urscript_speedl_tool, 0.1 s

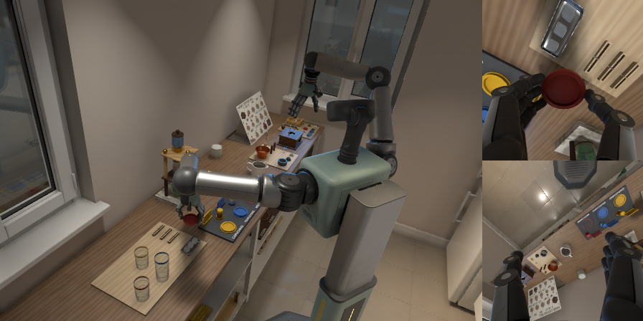R 368 637 1563, 0 100 0, -87 0 -50, 126, tips 0 -75 145, 23 74 147, 0 74 147, -23 74 147. L -143 1091 1253, 3 100 -1, -100 3 1, 67, tips 0 44 145, 23 -36 147, 0 -41 147, -23 -33 146. Base. Camera 1198, 5 52 85, 100 -9 0

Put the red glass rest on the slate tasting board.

speedl(in_tool([0.000, 0.000, 0.000, 0.00, 0.00, 0.00]), a=5) # right
rq_move(0) # right
set_thumb([0.000, 0.000, 0.000]) # right
set_index([0.000, 0.000, 0.000]) # right
set_middle([0.000, 0.000, 0.000]) # right
set_ring([0.000, 0.000, 0.000]) # right
speedl(in_tool([-0.174, -0.174, -0.031, 0.00, 0.00, 0.00]), a=5) # left
rq_move(151) # left
set_thumb([0.000, 0.000, 0.000]) # left
set_index([0.000, 0.000, 0.000]) # left
set_middle([0.000, 0.000, 0.000]) # left
set_ring([0.000, 0.000, 0.000]) # left
set_base([0.000, 0.000, 0.00])
